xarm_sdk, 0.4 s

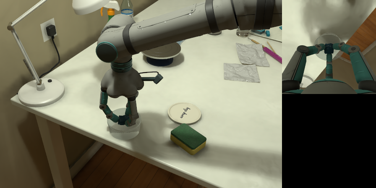R 750 136 56, 0 0 -100, 0 100 0, 31, tips 0 -25 179, 23 12 179, -21 14 180. Camera 364 723 660, 39 -70 -59, -87 -48 0
arm.set_servo_cartesian([749.9, 135.5, 55.7, -180.0, -0.1, 180.0])
arm.set_gripper_position(142)
arm.move_thumb(0.0, -25.1, 178.8)
arm.move_index(22.6, 11.9, 178.8)
arm.move_middle(-20.9, 13.6, 179.6)

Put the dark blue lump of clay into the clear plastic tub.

arm.set_servo_cartesian([750.1, 135.6, 52.5, -180.0, 0.0, 180.0])
arm.set_gripper_position(74)
arm.move_thumb(0.0, -23.6, 176.8)
arm.move_index(18.5, 10.9, 176.3)
arm.move_middle(-17.4, 10.1, 176.1)
